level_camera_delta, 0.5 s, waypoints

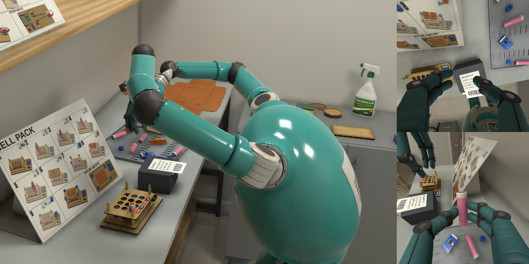R -184 678 1645, -44 46 -77, -88 -6 47, 13, tips 0 -15 145, 12 15 147, -12 15 146. L -155 653 1463, -4 100 -7, 52 8 85, 37, tips 0 28 145, 12 -26 147, -12 -27 147. Base. Camera 858, 2 41 91, 100 -6 0

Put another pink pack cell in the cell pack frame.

R520532422452501520487t500510496i500491497m500492497 L492490586500500499501t500500500i500500500m500500500 B500500500
